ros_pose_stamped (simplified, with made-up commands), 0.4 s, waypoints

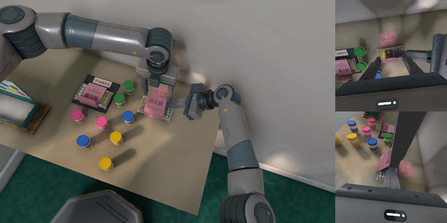R 682 3 840, -21 72 -66, 96 29 0, 0. L 674 40 897, -1 0 -100, 28 -96 0, 79. Base. Camera 356 -167 1566, 38 18 -91, 54 -84 6
right_pose: {position: {x: 0.6821, y: 0.0034, z: 0.8399}, orientation: {x: -0.544, y: -0.729, z: -0.249, w: 0.332}}
right_gripper: {position: 0.0000}
left_pose: {position: {x: 0.6738, y: 0.0405, z: 0.8966}, orientation: {x: 0.990, y: 0.143, z: -0.003, w: 0.000}}
left_gripper: {position: 0.0793}
base: {forward: 0.0000, left: 0.0000, turn_left: 0.000}

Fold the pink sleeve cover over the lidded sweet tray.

right_pose: {position: {x: 0.6768, y: -0.0215, z: 0.8579}, orientation: {x: -0.546, y: -0.728, z: -0.251, w: 0.330}}
right_gripper: {position: 0.0004}
left_pose: {position: {x: 0.6933, y: 0.0472, z: 0.8716}, orientation: {x: 0.990, y: 0.139, z: 0.000, w: 0.001}}
left_gripper: {position: 0.0763}
base: {forward: 0.0002, left: -0.0002, turn_left: 0.000}
